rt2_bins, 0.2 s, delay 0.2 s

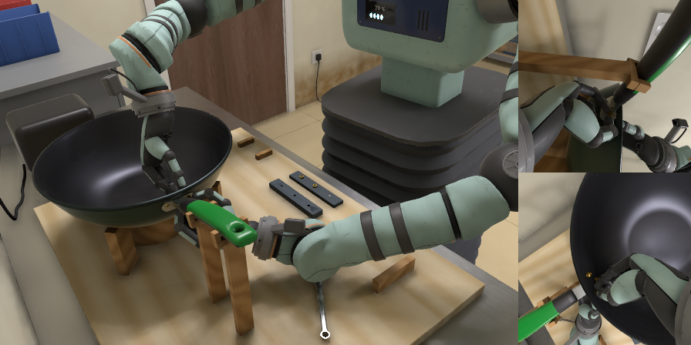R 580 -17 1017, 2 89 -46, 24 -45 -86, 0, tips 9 38 102, 18 44 104, 3 48 104. L 578 -4 1004, 12 -73 67, -86 26 45, 1, tips 15 -28 91, 19 -47 92, 6 -37 55. Base. Camera 831 484 1397, -52 -65 -56, -75 66 -7

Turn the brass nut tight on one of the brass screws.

0 128 128 128 128 128 128 255 128 128 128 128 128 128 128 128 128 129 128 129 117 190 106 232 128 126 128 126 128 128 128 128 129 128 128 128
